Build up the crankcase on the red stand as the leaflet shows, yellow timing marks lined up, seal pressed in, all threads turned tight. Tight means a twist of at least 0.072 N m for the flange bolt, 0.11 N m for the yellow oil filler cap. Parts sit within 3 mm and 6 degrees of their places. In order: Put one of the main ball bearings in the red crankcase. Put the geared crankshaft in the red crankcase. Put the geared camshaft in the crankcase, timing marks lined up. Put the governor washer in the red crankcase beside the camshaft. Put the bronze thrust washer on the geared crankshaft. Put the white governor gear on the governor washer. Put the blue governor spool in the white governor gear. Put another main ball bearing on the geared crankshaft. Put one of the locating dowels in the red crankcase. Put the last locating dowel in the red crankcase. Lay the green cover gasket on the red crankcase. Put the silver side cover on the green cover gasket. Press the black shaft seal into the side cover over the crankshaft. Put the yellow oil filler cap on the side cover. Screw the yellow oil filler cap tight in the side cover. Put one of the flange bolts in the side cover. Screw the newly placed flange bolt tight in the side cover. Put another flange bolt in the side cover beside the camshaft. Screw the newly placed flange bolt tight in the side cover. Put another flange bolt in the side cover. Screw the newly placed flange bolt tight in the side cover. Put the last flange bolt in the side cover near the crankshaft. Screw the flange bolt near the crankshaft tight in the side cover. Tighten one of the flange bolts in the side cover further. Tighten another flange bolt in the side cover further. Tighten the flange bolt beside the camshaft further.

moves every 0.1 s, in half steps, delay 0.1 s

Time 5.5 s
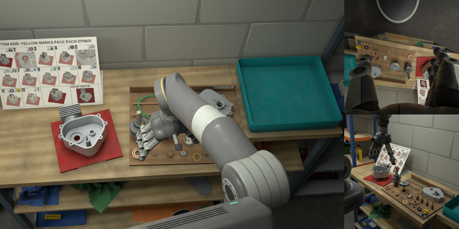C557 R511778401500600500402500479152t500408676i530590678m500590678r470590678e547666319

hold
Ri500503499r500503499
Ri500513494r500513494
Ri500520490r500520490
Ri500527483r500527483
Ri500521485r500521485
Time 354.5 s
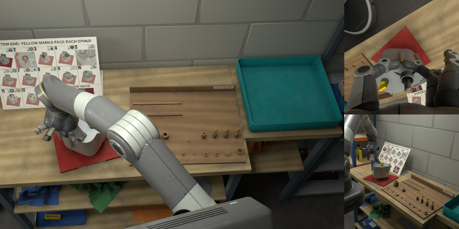C557 R422820428500600500412500547004t500485657i530609669m500512660r470608669e488710367

Ri500492505r500492505
Ri500492505r500492504
R502500501500496500500t500503498i500496502m500494497r500497501
R502500501500492500500t500501500i500503498m500499500r500503498
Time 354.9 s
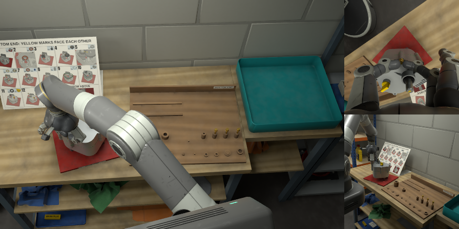C557 R422820428500600500412500547004t500485657i530600674m500512660r470599674e488710367

R502500499500478500500t500499500i500505497m500501500r500506497e499498498
R502500499500442500500t500497500i500505497m500503500
R501500498500412500500m500503500
R500500500500400500500t500497500
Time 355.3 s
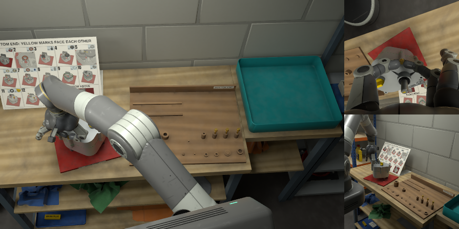C557 R422820428500600500400500507008t500483657i530605671m500515660r470605671e489709369

R500500500500398500500i500502499r500501499
R500500500500400500500i500510494m500501500r500510493
R500500500500414500500i500514491r500514490
R500500500500452500500i500514490r500513491
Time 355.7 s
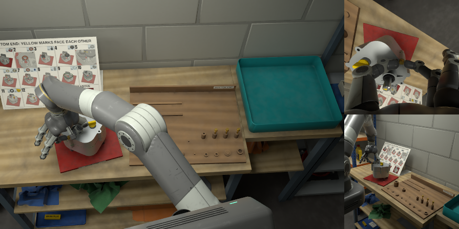C557 R422820428500600500422500438011t500482657i530614666m500516660r470613666e493710373

R500500500500486500500i500509493r500509493
Ri500505495r500506495
Ri500503497
Rt500505501i500503497m500495500r500503498
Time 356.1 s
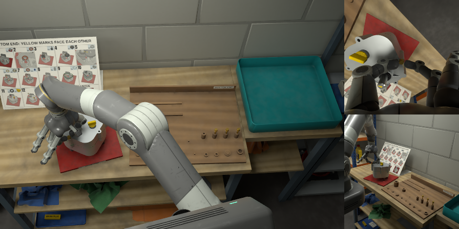C557 R422820428500600500426500433012t500481657i530620661m500516660r470623658e494710374

hold
Rm500495500
R500500500500504500500t500501500m500500499
R500500500500518500500t500501498i500503497m500497498r500499501
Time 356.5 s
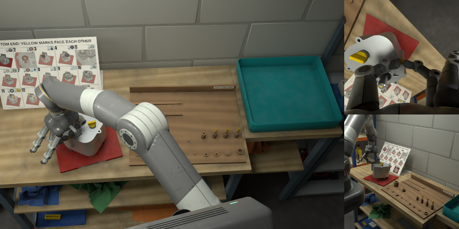C557 R422820428500600500425500434005t500485659i530621660m500513661r470625657e493710374

R500500500500556500500t500502498i500500499m500495497r500496503
R500500500500590500500i500498501r500494505
R500500500500602500500i500499501r500494505
R500500500500602500500t500503499i500499500m500495498r500492506
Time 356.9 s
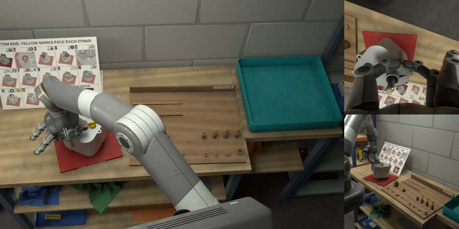C557 R422820428500600500401500487004t500485658i530615665m500512659r470619661e491710371

R502502501500602500500t500503498i500499500m500494497r500492506
R502502501500590500500t500504498i500497502m500493497r500492506
R502500501500550500500i500492505m500492497r500492505
Rt500505497i500492505m500491496r500492505
